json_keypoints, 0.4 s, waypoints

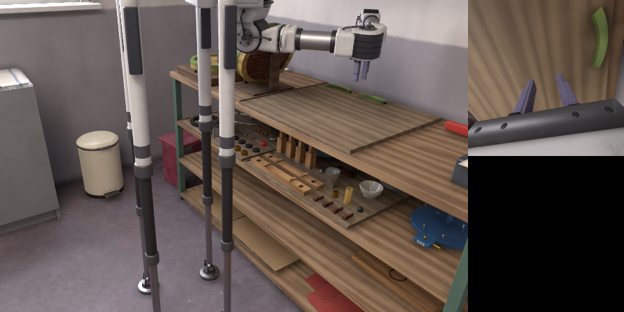R 731 75 959, -1 0 -100, 95 31 -1, 39. Base. Camera -209 -1268 1365, 27 86 -44, 96 -29 2
{"arm": {"points": [732.0, 74.7, 1078.5, 703.4, 65.9, 958.7, 759.0, 84.1, 958.3]}, "base": [0.0, 0.0, 0.000]}

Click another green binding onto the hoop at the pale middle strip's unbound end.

{"arm": {"points": [824.7, 132.1, 1052.5, 796.5, 123.6, 932.5, 852.4, 140.7, 932.4]}, "base": [-0.7, 0.5, 0.001]}
